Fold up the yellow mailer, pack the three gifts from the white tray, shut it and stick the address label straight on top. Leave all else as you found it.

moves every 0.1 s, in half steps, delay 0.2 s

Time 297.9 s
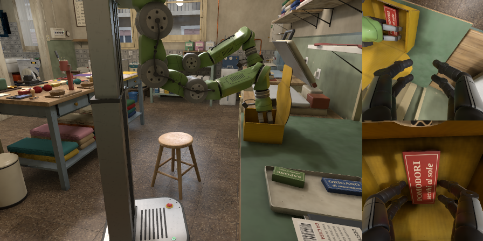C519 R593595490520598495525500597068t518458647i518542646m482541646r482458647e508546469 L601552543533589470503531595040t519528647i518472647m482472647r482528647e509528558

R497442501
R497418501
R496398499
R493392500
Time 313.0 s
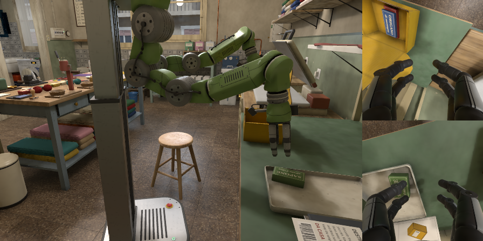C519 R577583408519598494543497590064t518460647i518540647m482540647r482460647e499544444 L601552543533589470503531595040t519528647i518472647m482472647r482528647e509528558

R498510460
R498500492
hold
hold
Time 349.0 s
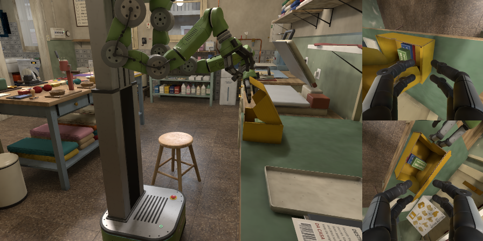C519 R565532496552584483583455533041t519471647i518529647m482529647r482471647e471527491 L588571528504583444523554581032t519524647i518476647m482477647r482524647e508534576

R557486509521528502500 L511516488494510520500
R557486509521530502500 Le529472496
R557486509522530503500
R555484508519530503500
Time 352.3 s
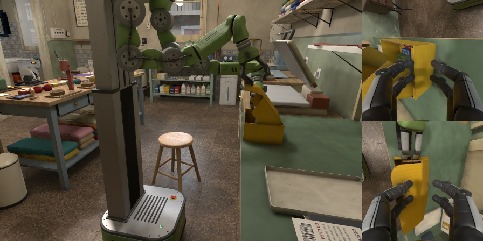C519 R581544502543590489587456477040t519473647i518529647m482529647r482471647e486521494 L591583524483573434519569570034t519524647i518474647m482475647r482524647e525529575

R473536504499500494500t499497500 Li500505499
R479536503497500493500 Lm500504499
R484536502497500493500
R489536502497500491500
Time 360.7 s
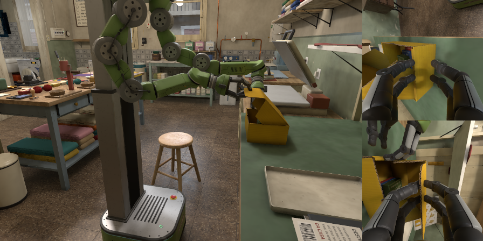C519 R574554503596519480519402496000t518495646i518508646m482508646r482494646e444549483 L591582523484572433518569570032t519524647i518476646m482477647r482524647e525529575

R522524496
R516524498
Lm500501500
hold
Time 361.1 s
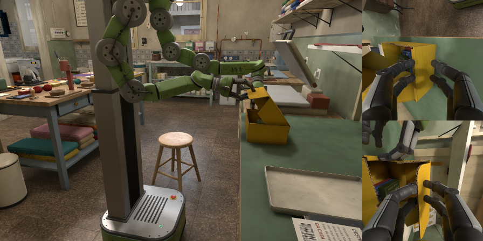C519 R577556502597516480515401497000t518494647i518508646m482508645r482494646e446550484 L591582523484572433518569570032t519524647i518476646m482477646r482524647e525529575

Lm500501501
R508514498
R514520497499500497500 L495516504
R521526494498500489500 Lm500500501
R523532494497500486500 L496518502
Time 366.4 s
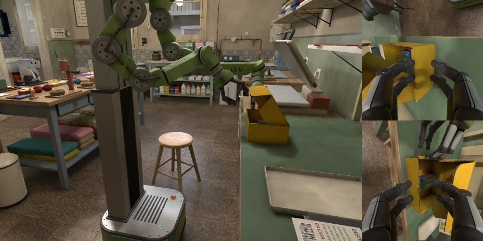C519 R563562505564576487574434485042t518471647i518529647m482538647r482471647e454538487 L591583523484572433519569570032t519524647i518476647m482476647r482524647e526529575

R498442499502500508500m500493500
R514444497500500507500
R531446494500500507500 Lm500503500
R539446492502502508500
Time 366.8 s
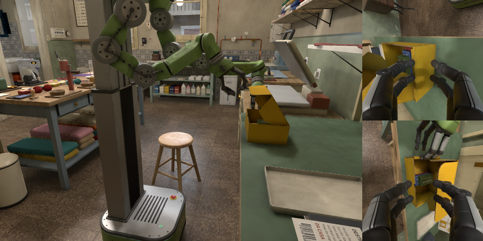C519 R563550505560579488577439485042t518471647i518529647m482530647r482471647e460533489 L591583523484572433519569570032t519524647i518476646m482476647r482524647e526529575

R540448491502502508500e562472515
R544464491501500506500e560480511
R550484490501500506500
R552494491
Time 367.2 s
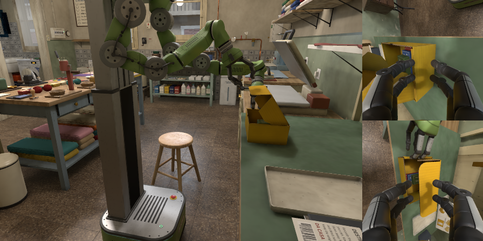C519 R570541504556582488580443484042t518471647i518529647m482530647r482471647e469528492 L591583523484572433519569570032t519524647i518476647m482476647r482524647e526529575

R547496491502500504500
R531496494
hold
hold
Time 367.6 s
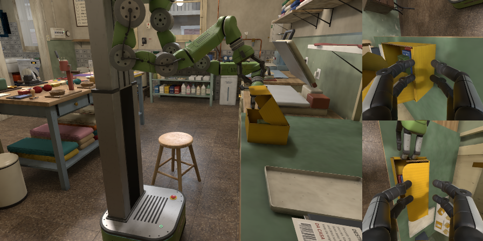C519 R580540502553584489582446483042t518471647i518529647m482530647r482471647e480525493 L591583523484572433519569570032t519524647i518476647m482476647r482524647e525530575

hold
R508510498499500504500
R518520498501500510500
R524526497502500511500
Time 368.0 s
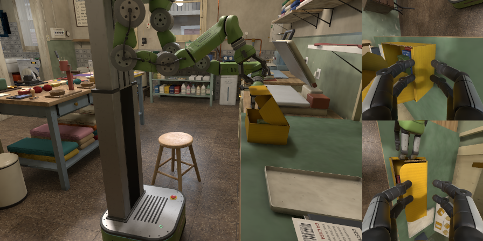C519 R581540501553584489583446483042t518471647i518529647m482530647r482471647e482524493 L591583523484572433519569570032t519524647i518476646m482476647r482524647e525530575

R522524496502500511500
R513524494502500511500
R507522497504500512500
R503526499504500512500
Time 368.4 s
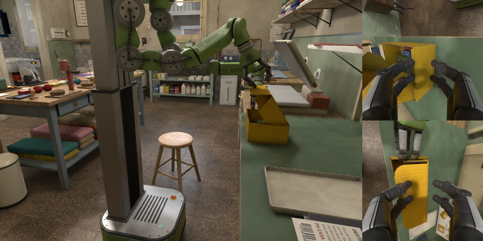C519 R585545501545589490587454482042t518471647i518529647m482530647r482471647e488521493 L591583523484572433519569570032t519524647i518476646m482476647r482524647e525530575

R503526499502500511500
R503524499502500511500
R504522498502500508500
R504522498502500508500
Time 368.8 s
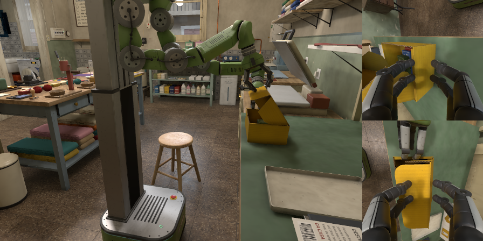C519 R586550501537592492591462481042t518471647i518529647m482530647r482471646e491520493 L591583523484572433519569570032t519524647i518476646m482476647r482524647e525530575

R503522499502500508500
R503526499502500508500 Lm500502500
R503532499502498508500
R503536499502498508500
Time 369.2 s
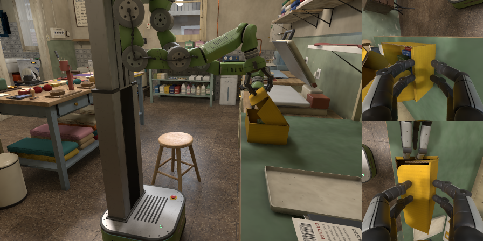C519 R586554501532594493592467481042t518471647i518529647m482530647r482471646e493519493 L591583523484572433519569570032t519524647i518476646m482476647r482524647e525530575

R503538499503500507500
R498534499502500501500r500501501
R494530501500500493500t500501500
R492526502499500487500
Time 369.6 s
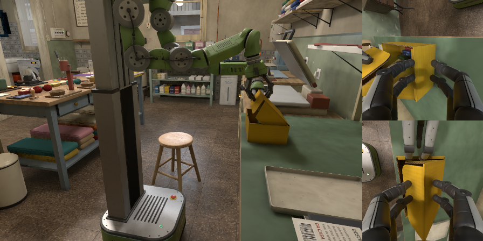C519 R586562501527596495594473481043t518470647i518529647m482530647r482470647e495520493 L591583523484572433518569570032t519524647i518476646m482476647r482524647e525530575

R490522501497500486500r500502500
R494514501
Rr500503500 Li500516496
R503502499499500497500
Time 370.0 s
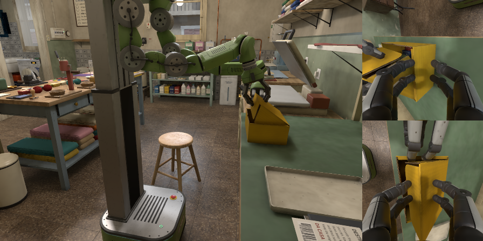C519 R585566501533594493592466481042t518471647i518529647m482530647r482470647e491524492 L591583523484572433518569570032t519524647i518476646m482476646r482524647e525530575

hold
Rt500502500
R500502500
R496510499498500492500 Li500517495
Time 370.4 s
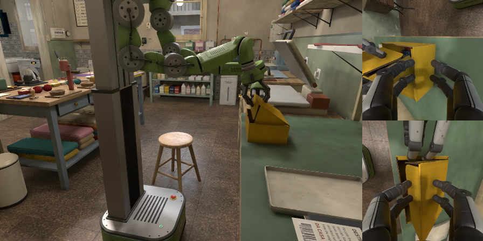C519 R585566501534594493592465481042t518471647i518529647m482530647r482470647e489525492 L591583523484572433518569570032t519524647i518476647m482476647r482524647e525530575

R490518501497500483500t501501499r500503499
R482524502496500478500
R481522504496500481500
R484516502500500500500i500499499
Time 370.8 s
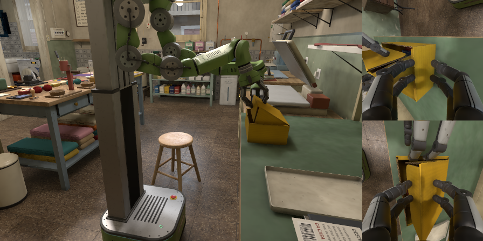C519 R583569501543590492588457482042t519472646i518530647m482530647r482472646e483530492 L591583523484572433518569570032t519524647i518476647m482476647r482524647e525530575

R493508500504500522500m500498500
R497504498507500533500t499500500
R496508499506500538500t499504499i500490498m500491498r500508498
R491514499507500536500t499505499i500489498m500489498r500509498
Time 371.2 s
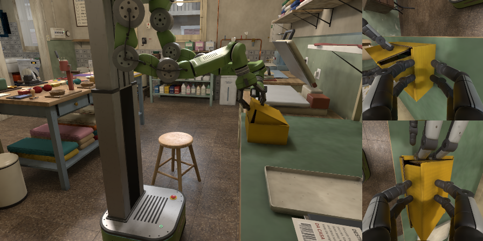C519 R581571502534594493592465481045t519471646i518533647m482532647r482471646e485528492 L591583523484572432518569570033t519524647i518476647m482476647r482524647e525530575

R488518499507500533500
R487522501506500528500t500497501i500500501m500500501r500496501
R490522501505500525500m500503501r500494501
R493522500504500522500i500505502m500504501
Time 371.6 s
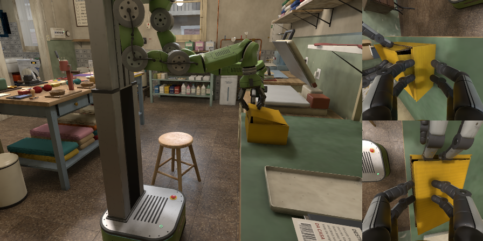C519 R579574502514599497597485480033t518476645i518525645m482526646r482477645e493522492 L591583523484572433519569570032t519524647i518476647m482476646r482524647e525530575

R498520499503500517500i500504501 Li500517495
Rr500499500
R500506500501500503500
Rr500501500 Lm500502501
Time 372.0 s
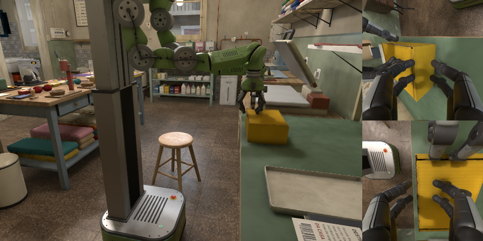C519 R577578502501600500598499480041t518471646i518529647m482529647r482470646e501518492 L591583523483572433519569570032t519524647i518476646m482476646r482524647e525530575

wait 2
R500488500499500497500t500505500i500495500m500494500r500505500 L496500499504498501500t500495500i500505499m500501500r500495500
R500476500500500493500t500511500i500489500m500489500r500510500 L498486499504494501500i500501500
R499466502498500489500t500511500i500488500m500488500r500512500 L502472497503492499500t500495500i500499500m500500499r500495500
R494464498498498489500t500503500i500494499m500494499r500505499 L501458498502492497500t500495500i500499500r500494500
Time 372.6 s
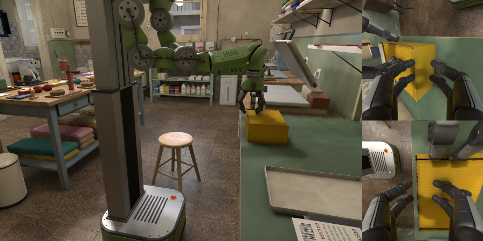C519 R578576502502600500598498480033t518476646i518525647m482525647r482475646e499518492 L591582523484573433516569571027t519520647i518477646m482477647r482521647e524530575

R486460488496490485500t500511496i500482493m500482493r500518494 L489444509509492489500t500499500i500501500m500502500r500498500
R481458478492482480500t500502500i500497500m500497500r500503500e457522493 L477434521517490482500t500493497i500513497m500513497r500489496
R477458473488478478500t500508497i500488496m500489496r500511496e452530492 L469428525522488478500t500498500i500502501m500501501r500497500
R477458473488476478500t500497502i500506503m500506503r500495503 L468428527522488478500i500504501m500503501
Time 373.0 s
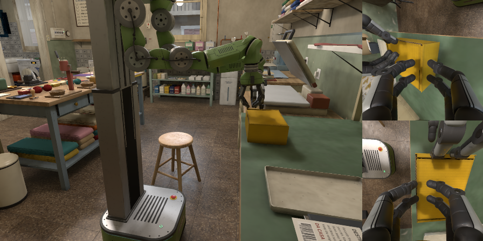C519 R577569501511599498598488485010t518486645i518512644m482512644r482488644e495519492 L591573524492576436516565575024t519517647i518477646m482477646r482517647e521529575

R478458471490476479500 L470432528522490478500i500502501m500502501
R480460472490476479500i500507503 L471434529522490478500t500493497i500512496m500512496r500490496
R482458473488476478500 L472432527522488478500t500484493i500523490m500523490r500478489
R482460473487472479500 L472434527522488478500t500501501i500500501m500500501r500502501
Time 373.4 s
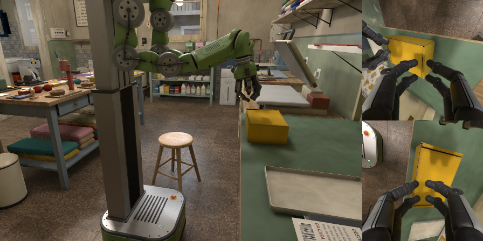C519 R572559494530595493595470505015t518485646i518515646m482515646r482485646e481525490 L585558531512585450518548586012t519513646i518486646m482485646r482512646e505530575

R485474483478446490500 L481456518514494486500t500507503
R493490493463418502500
R498500499456402509500 Lr500505501
R502502501456398509500 Li500498500
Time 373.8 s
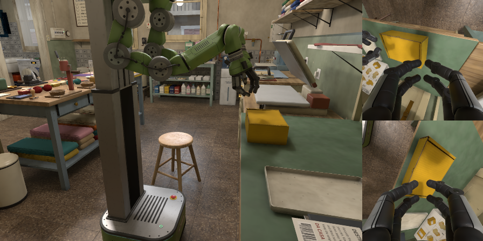C519 R570554491540591492587465535016t518484646i518516647m482516646r482485646e475528488 L581549535524588459518537591009t519513646i518488646m482488646r482512646e500529575

R500500500456396509500
R497500501454396508500
R496498499454396508500
R497498501456398509500
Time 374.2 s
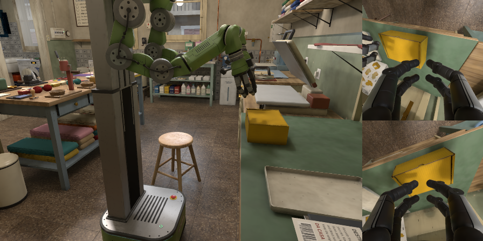C519 R571554491540591492531494595016t518484646i518516647m482516646r482485646e476531488 L582549535523588459518537591013t519514647i518486646m482486647r482515646e500529575

R497500501456398509500
R499500502456398509500e512518501 Le503498499
R498500499454398508500
R498498499454398508500
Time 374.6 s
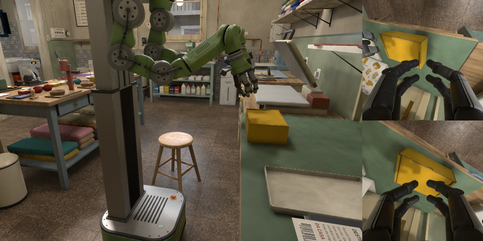C519 R570554491540591492460525588016t518484646i518516647m482516646r482485646e478534489 L582549535524588459518537591013t519514647i518485646m482486647r482515646e500528575

R497496501456398509500
R497500501458404508500
R497498501472436506500
hold
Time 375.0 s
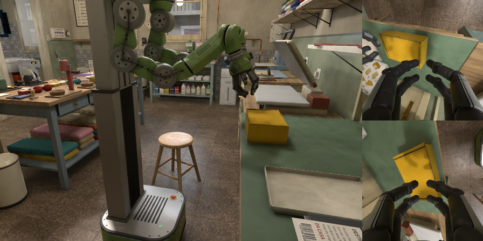C519 R570554491540591492414540530016t518484646i518516647m482516646r482485646e479536489 L582549535524588459518537591013t519514647i518485646m482486647r482515646e500528575

hold
R498500499
hold
B500496499
B501490498
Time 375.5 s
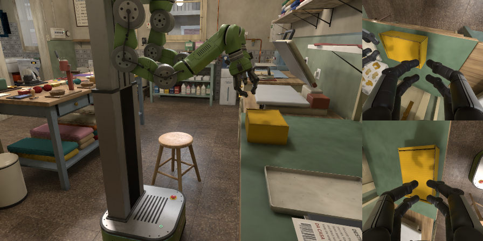C519 R570554491540591492410540518016t518484646i518516647m482516646r482485646e480536489 L582549535524588459518537591013t519514647i518485646m482486647r482515646e500528575

B501482498
B502474497
B502466496
B503460494
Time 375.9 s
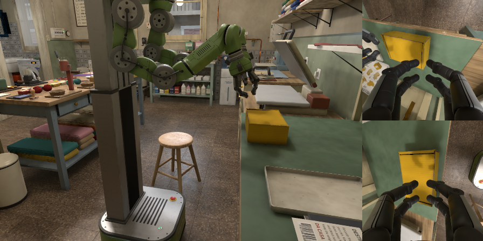C519 R569554484540591491410540519016t518484646i518516647m482516646r482485646e478537482 L581549529523588459519538591013t519514647i518485646m482486647r482515646e499528569

B503454494
B504449493
B504443493
B504439492
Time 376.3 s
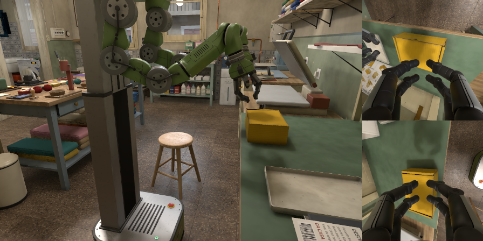C519 R565554463539591491411540520016t518484646i518516647m482516646r482485646e474537463 L578549508523588458520537590013t519514647i518485646m482486647r482515646e496528550

B504435491
B504432490
B505430490
B505429491
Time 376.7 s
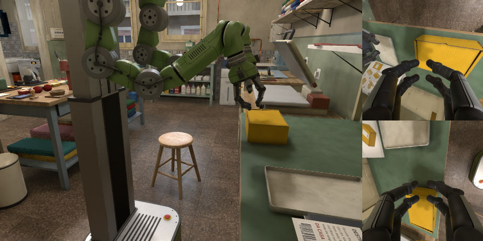C519 R558554435539591490411540523016t518484646i518516647m482516646r482485646e468536437 L572549478521588458523537590013t519514647i518485646m482486647r482515646e492528522

B505428491
B504428490
B504430490
B504433491
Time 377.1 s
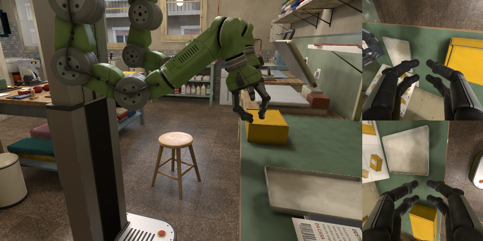C519 R550554402539591489412540525016t518484646i518516647m482516646r482485646e460536407 L565549446520588457525537589013t519514647i518485646m482486647r482515646e486528492

B505435492
B504439492
B504444492
B503449493
